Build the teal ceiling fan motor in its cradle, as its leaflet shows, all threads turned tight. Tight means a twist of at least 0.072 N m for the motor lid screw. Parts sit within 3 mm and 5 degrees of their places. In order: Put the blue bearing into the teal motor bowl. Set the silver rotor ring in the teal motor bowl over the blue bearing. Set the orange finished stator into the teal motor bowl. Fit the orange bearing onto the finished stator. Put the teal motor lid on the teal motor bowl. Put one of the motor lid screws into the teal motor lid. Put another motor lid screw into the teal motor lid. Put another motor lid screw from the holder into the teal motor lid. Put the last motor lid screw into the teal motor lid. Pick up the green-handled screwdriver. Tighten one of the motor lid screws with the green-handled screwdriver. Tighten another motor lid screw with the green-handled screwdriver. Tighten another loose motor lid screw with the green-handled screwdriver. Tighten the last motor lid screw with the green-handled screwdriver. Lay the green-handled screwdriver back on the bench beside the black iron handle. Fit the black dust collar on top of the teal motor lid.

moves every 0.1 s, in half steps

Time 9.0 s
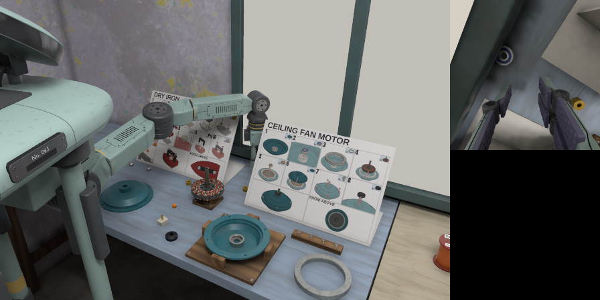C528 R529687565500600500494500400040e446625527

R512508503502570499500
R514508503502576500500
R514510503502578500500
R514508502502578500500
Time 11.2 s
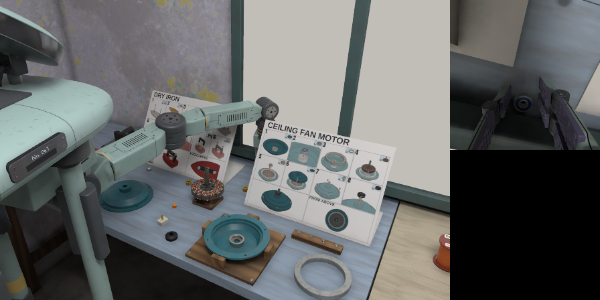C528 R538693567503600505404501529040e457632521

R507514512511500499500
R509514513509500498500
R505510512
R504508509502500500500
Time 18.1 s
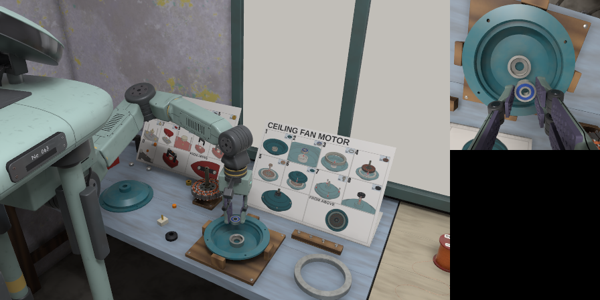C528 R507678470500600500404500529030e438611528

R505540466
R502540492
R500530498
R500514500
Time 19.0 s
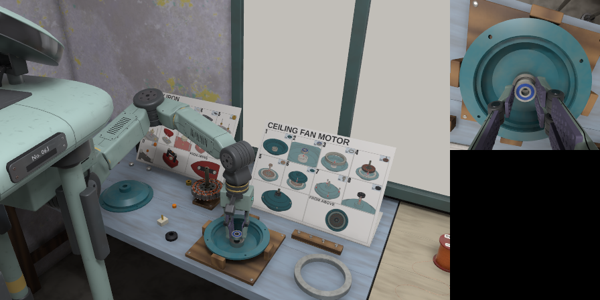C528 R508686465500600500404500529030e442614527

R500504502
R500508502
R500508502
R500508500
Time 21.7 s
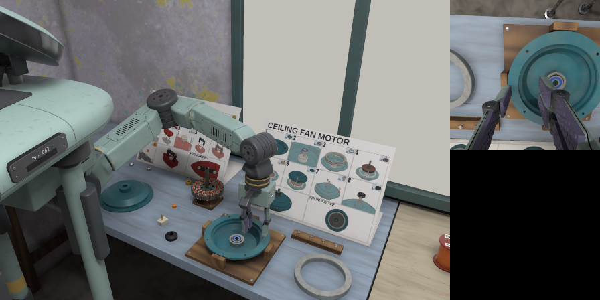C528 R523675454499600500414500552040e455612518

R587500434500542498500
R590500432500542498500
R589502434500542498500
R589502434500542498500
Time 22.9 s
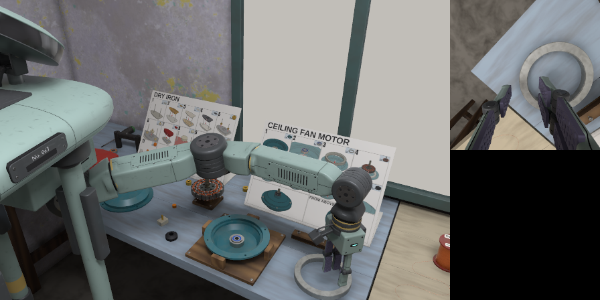C528 R568681420499600500474500596040e490624466

R504522501500502498500
hold
hold
hold
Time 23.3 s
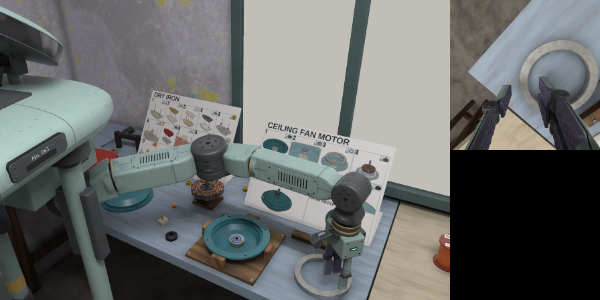C528 R568683420500600500474500597040e491625466

R502514500
R502530500
R500542500
R500544500
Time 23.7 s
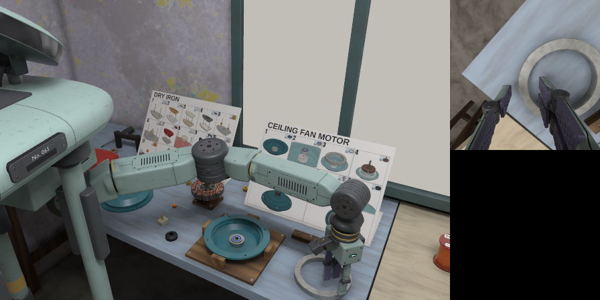C528 R568689420500600500474500597040e491628466

R500542500
R500534500
R500524500
R500516500
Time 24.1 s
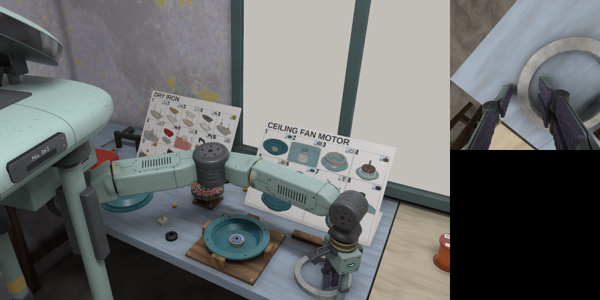C528 R568695420500600500474500597040e491631467

hold
hold
hold
R500500500500500500460
hold
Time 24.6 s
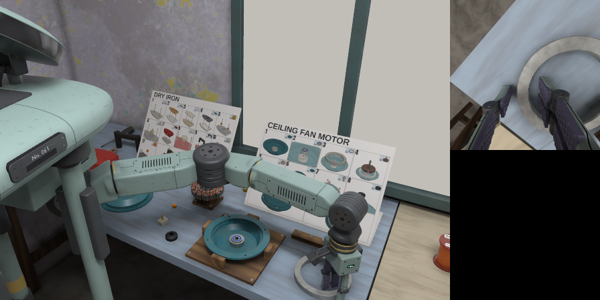C528 R568696420500600500474500597038e491632467

hold
hold
hold
hold
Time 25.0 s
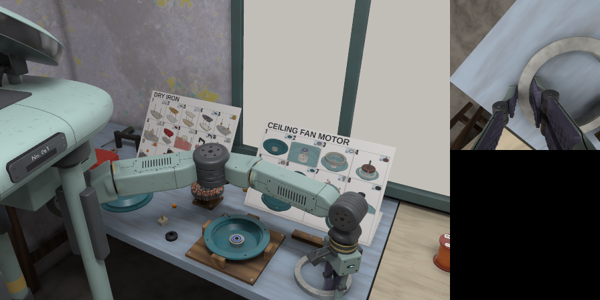C528 R568696420500600500474500597021e491632467

hold
hold
hold
hold
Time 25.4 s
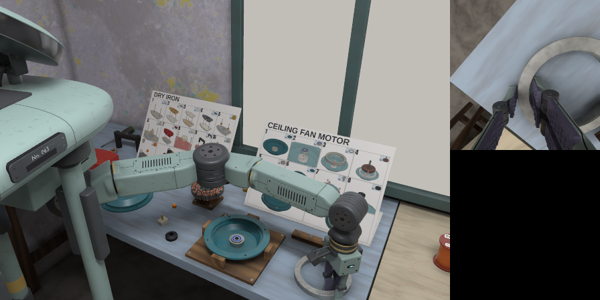C528 R568696420500600500474500597021e491632467

R500482500
R500466500
R500448500
R498438501
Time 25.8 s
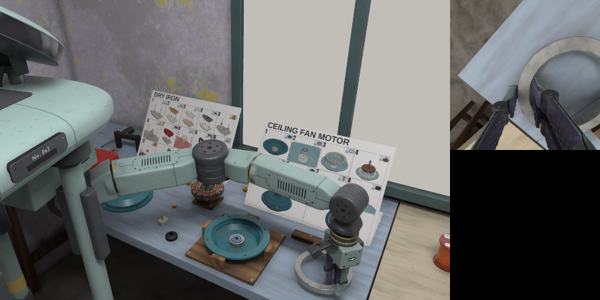C528 R568689420500600499474501597021e491629467

R498426501
R490416506
R460430521
R426450539
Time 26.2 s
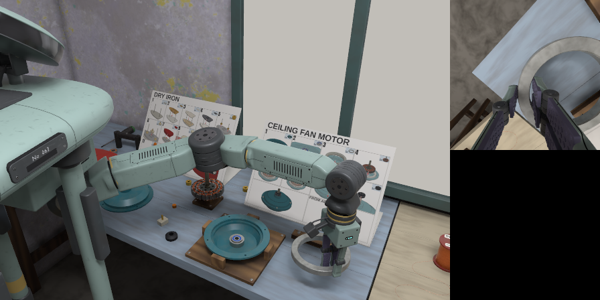C528 R563676422501600499474501597021e489622471

R404472552
R400484553
R398490552
R397490554
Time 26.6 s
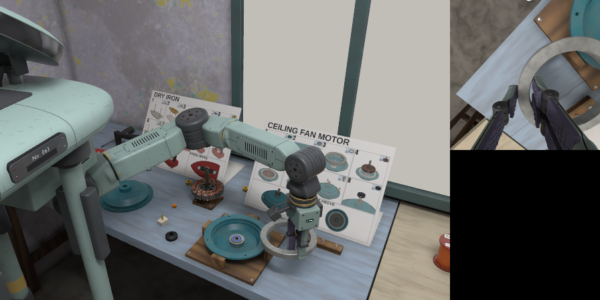C528 R543673433502600499474501597021e479617494

R397488554
R397488556
R395488554
R400492553
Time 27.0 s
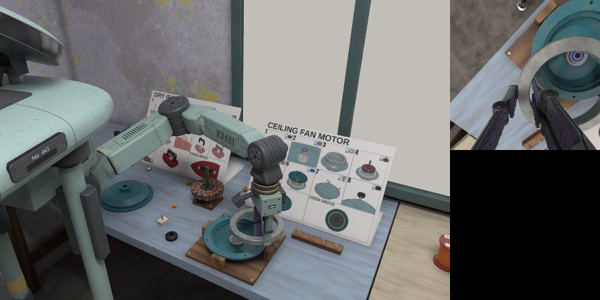C528 R523671444501600499474501597021e465615511

R414506544
R436520533
R467530516
R488530507
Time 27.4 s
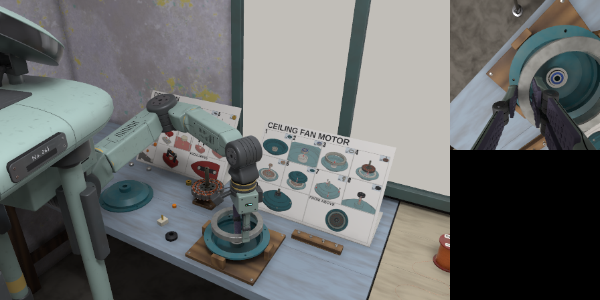C528 R512676450501600499474501597021e454616520

R498522500
R500512498
R500504498
hold
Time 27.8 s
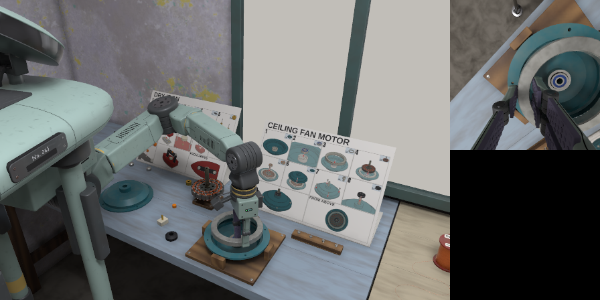C528 R512679450500600499474501597021e454618520

R498496500504500501500
hold
R500496500
R500500502
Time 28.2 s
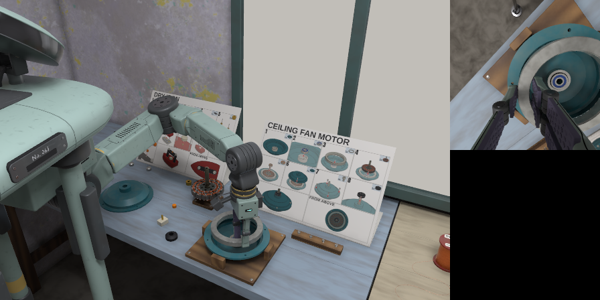C528 R512679450500600500474500597021e455618520

R500506502
R498508501
R500508500504498501500
R500506500
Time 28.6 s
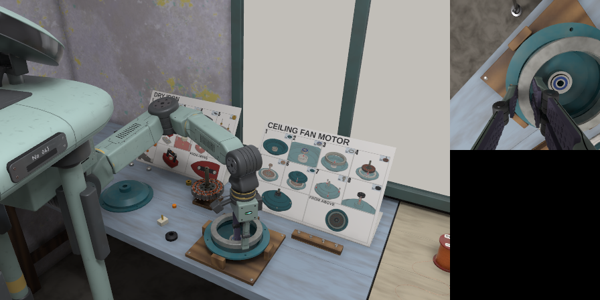C528 R512681450500600500474500596021e455619521

R500506500504500501500
R498506501
R498506501
R500506500
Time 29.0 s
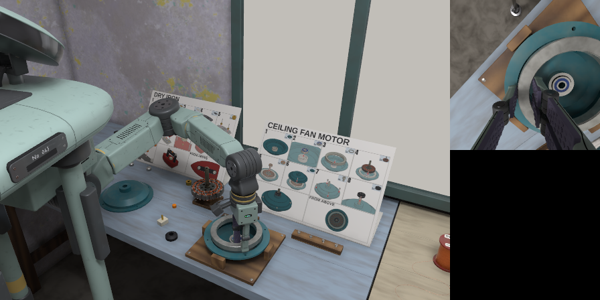C528 R511683450500600500474500597021e455620521

R500506500
R500506500
R500506500
hold
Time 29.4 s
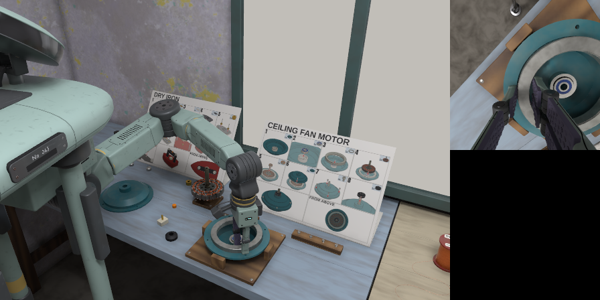C528 R512685450500600500474500597021e455621521

hold
hold
hold
R500500500500500500517
hold
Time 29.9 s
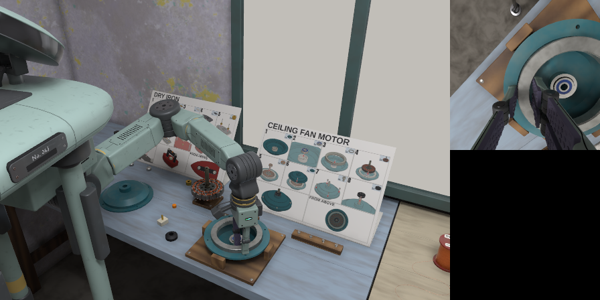C528 R512685450500600500474500597022e455621521

hold
hold
hold
hold
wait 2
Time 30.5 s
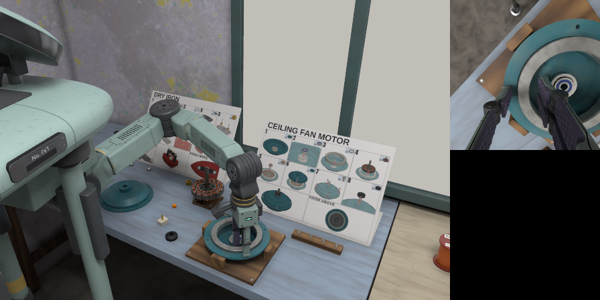C528 R512685450500600500474500597038e455621520

R498482501
R497460503
R493442519
R486438538
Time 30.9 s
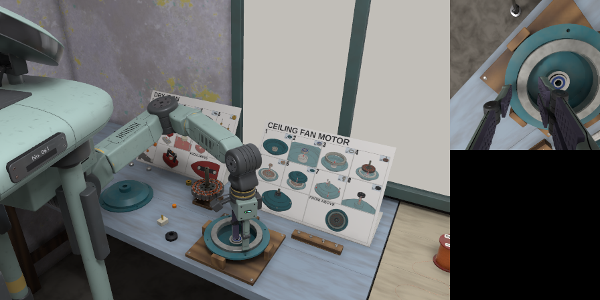C528 R511678451500600500474500597038e453617521

R475450566
R465462588
R460470599
R459470603500500500500
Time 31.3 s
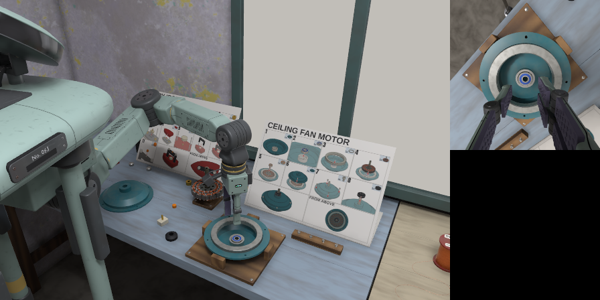C528 R505669468500600500474500597038e438615529

R462472602
R462472600
R462472600
R460470599
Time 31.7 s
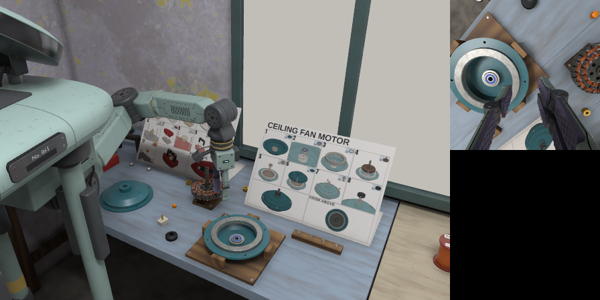C528 R497664488501600500474501597038e420616535

R460470601
R460470601
R462472600
R463476596e435478496
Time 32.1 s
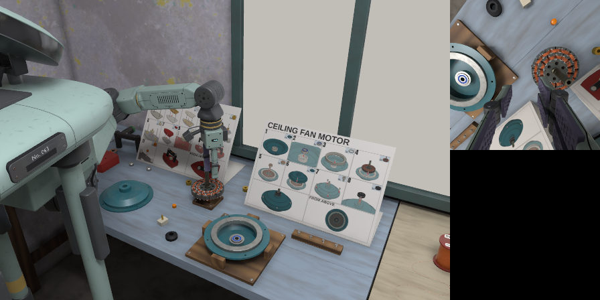C528 R489657508501600499474501597038e405617537

R467490587e438468490
R472508567e454482492
R483524541
R496528517
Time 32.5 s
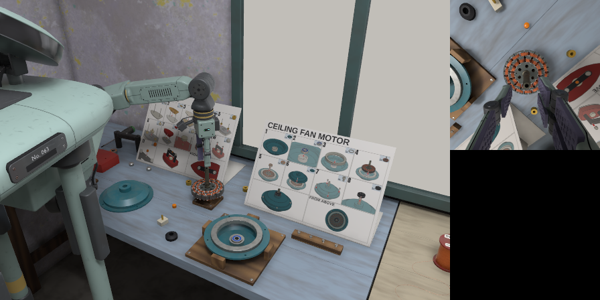C528 R483658523501600500474501597038e395614536

R500520502
R500508500
hold
hold
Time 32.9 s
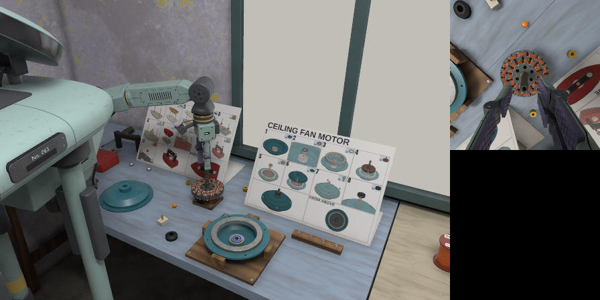C528 R483661523500600500474500597038e395615536

R502514499
R504528499
R502536499
R500538500
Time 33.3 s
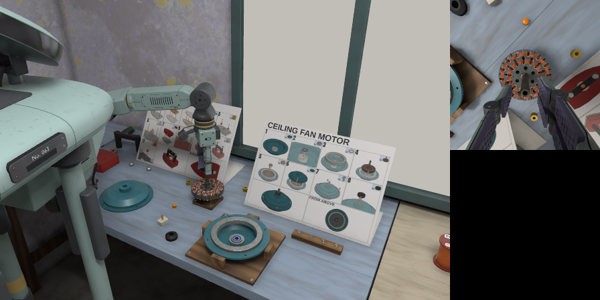C528 R484666523500600500474500597038e395618537

R500536500
R500536500
R500528500
R500520500
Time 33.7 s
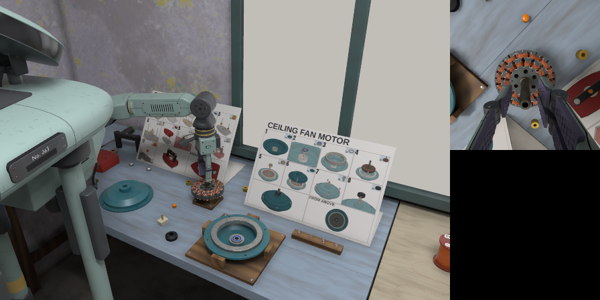C528 R484673523500600500474500597038e395621537

hold
hold
hold
R500500500500500500462
hold
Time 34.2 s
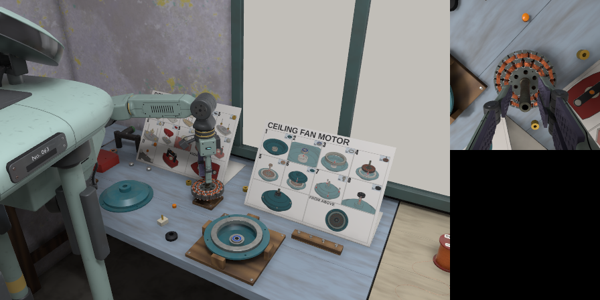C528 R484674523500600500474500597037e395622537

hold
hold
hold
hold
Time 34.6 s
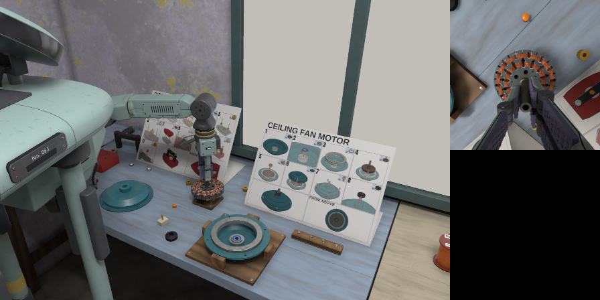C528 R484674523500600500474500597012e395622537

hold
hold
hold
hold
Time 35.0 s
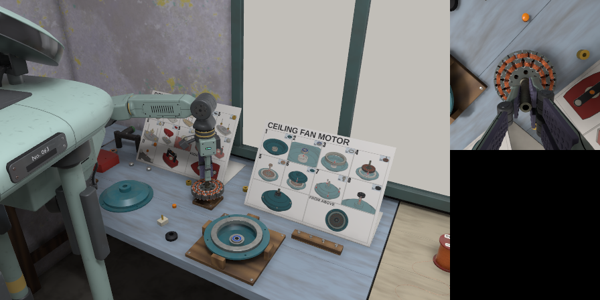C528 R484674523500600500474500597012e395622537

hold
hold
R500482500
R500464500
R500446500
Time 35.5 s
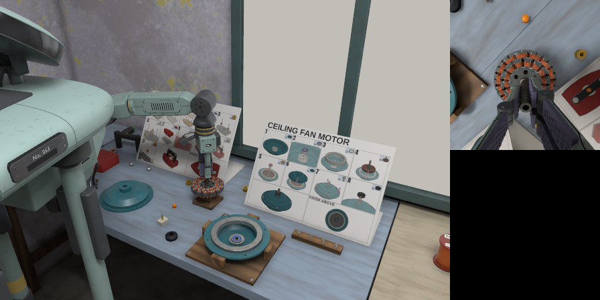C528 R484670523500600500474500597012e395620537

R501434494
R511436474
R522446446
R534468416
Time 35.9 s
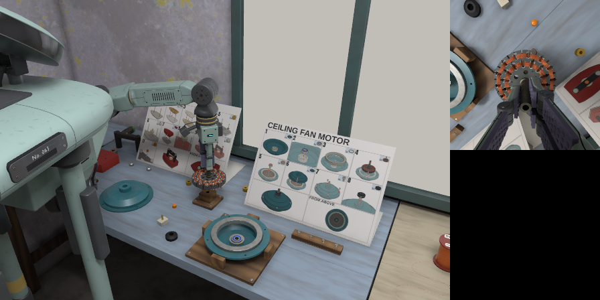C528 R487659516500600500474500597011e398614536

R542486401
R546496392
R544498392
R544496394
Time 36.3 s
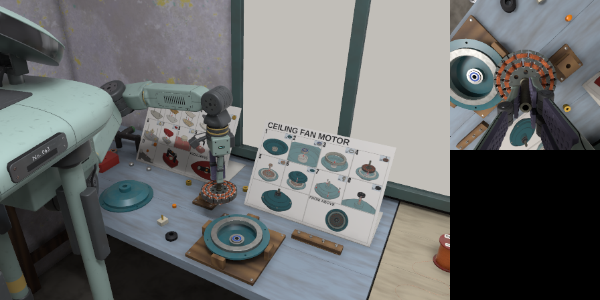C528 R496659494500600500474500597011e413610534

R545496390
R544496392
R544500394
R537510410
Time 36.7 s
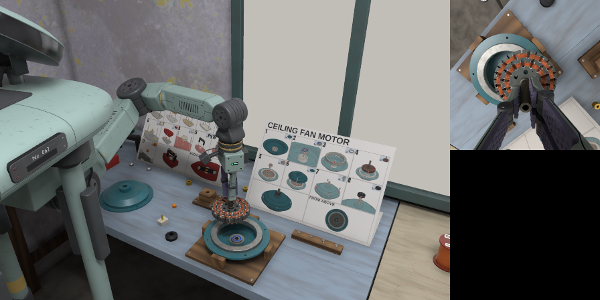C528 R505660473500600500474500597011e431606529

R529520429
R516528463
R505530487
R500524502
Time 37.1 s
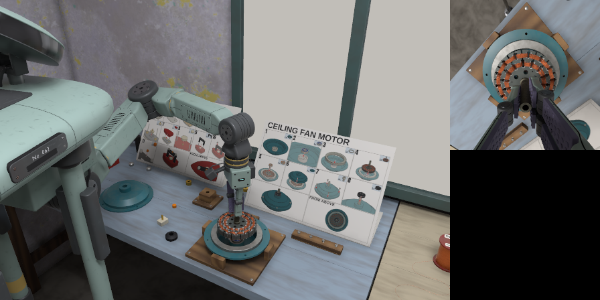C528 R508667465500600500474500597011e440608525

R500512502
R500500502
R500496500
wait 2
R500496500
